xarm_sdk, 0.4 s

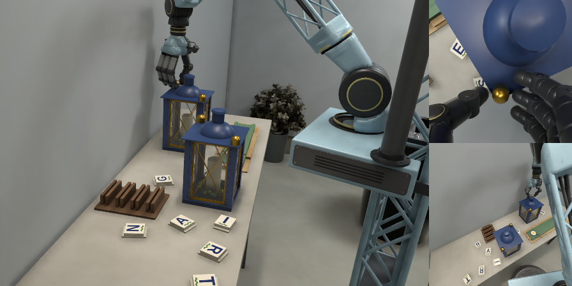R 781 -134 237, 0 0 -100, 22 98 0, 34, tips 0 -30 176, 30 27 178, 0 28 178, -30 27 178. Camera -131 1209 651, 44 -81 -38, -87 -50 7
arm.set_servo_cartesian([780.5, -134.2, 237.3, -180.0, -0.1, 167.4])
arm.set_gripper_position(191)
arm.move_thumb(0.0, -29.8, 176.1)
arm.move_index(30.3, 27.4, 178.0)
arm.move_middle(0.0, 27.7, 177.8)
arm.move_ring(-30.3, 27.5, 178.1)

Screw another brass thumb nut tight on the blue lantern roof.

arm.set_servo_cartesian([780.3, -134.9, 237.0, -180.0, -0.1, 167.1])
arm.set_gripper_position(140)
arm.move_thumb(0.0, -23.8, 176.1)
arm.move_index(30.3, 22.4, 178.0)
arm.move_middle(0.0, 23.7, 177.8)
arm.move_ring(-30.3, 22.5, 178.0)
